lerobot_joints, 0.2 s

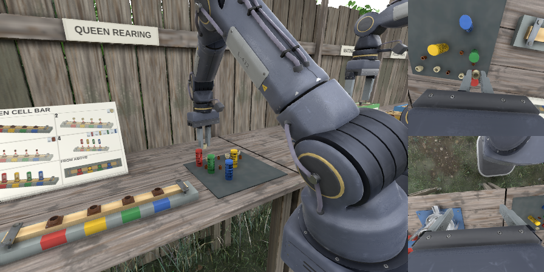R joints 18 -16 17 116 -16 80 1, 279 -282 265, 0 0 -100, 0 100 0, 110. L joints -5 39 1 84 -23 61 22, 535 187 110, 0 -1 -100, -7 100 -1, 19. Torso joints 523. Base. Camera -71 500 339, 85 -44 -28, -47 -88 -3
{"right_j1.pos": 18.0, "right_j2.pos": -16.1, "right_j3.pos": 16.5, "right_j4.pos": 115.5, "right_j5.pos": -15.7, "right_j6.pos": 79.6, "right_j7.pos": 0.8, "right_grip.pos": 100, "left_j1.pos": -5.1, "left_j2.pos": 39.2, "left_j3.pos": 1.1, "left_j4.pos": 83.7, "left_j5.pos": -23.4, "left_j6.pos": 61.2, "left_j7.pos": 22.3, "left_grip.pos": 18, "t1.pos": 522.8, "forward.pos": 0.0, "left.pos": 0.0, "turn_left.pos": 0.0}

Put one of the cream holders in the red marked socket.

{"right_j1.pos": 17.9, "right_j2.pos": -16.1, "right_j3.pos": 16.6, "right_j4.pos": 115.5, "right_j5.pos": -15.8, "right_j6.pos": 79.6, "right_j7.pos": 0.9, "right_grip.pos": 100, "left_j1.pos": 0.2, "left_j2.pos": 35.5, "left_j3.pos": 0.5, "left_j4.pos": 85.9, "left_j5.pos": -23.2, "left_j6.pos": 61.1, "left_j7.pos": 15.9, "left_grip.pos": 15, "t1.pos": 522.8, "forward.pos": -0.1, "left.pos": 0.0, "turn_left.pos": 0.0}
